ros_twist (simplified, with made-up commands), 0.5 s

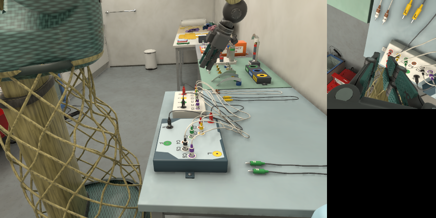R 598 16 175, -36 30 -88, -18 -95 -25, 19. Base. Camera 290 -896 424, 10 90 -43, 99 -15 -7

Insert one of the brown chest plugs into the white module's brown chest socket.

twist: {linear: {x: 0.117, y: 0.051, z: -0.035}, angular: {x: -0.15, y: 0.68, z: -0.02}}
gripper: {position: 0.019}
cmd_vel: {linear: {x: 0.000, y: 0.000}, angular: {z: -0.002}}
